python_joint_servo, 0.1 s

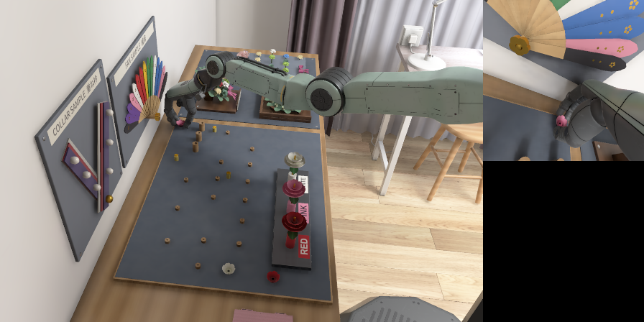R joints 6 63 27 9 -51 -14, 931 -46 33, 6 1 -100, 100 8 6, 22, tips 20 34 149, 31 75 150, 8 76 150, -13 49 73. Torso joints 506. Base. Camera 204 868 809, 37 -68 -63, -86 -50 4
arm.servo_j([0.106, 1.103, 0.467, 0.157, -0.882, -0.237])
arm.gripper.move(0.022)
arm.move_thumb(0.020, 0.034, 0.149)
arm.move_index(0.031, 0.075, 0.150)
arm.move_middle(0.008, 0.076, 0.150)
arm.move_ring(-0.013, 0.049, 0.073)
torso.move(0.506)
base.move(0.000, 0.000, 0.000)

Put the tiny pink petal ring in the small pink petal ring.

arm.servo_j([0.108, 1.048, 0.597, 0.151, -0.947, -0.227])
arm.gripper.move(0.007)
arm.move_thumb(0.020, 0.040, 0.147)
arm.move_index(0.030, 0.072, 0.149)
arm.move_middle(0.008, 0.073, 0.149)
arm.move_ring(-0.013, 0.050, 0.070)
